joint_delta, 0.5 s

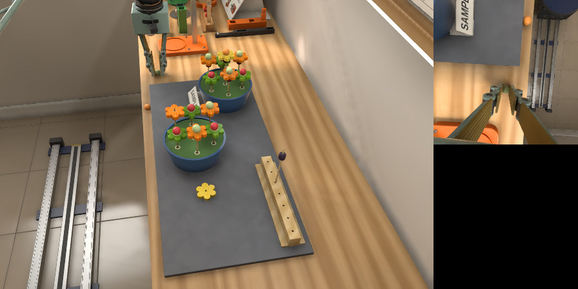R joints -60 65 64 0 52 -25, 525 872 826, 0 0 -100, -100 8 0, 20. Torso joints 153. Camera 534 -356 1648, 12 69 -71, 99 -17 1

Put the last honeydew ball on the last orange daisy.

R515436578500486485499
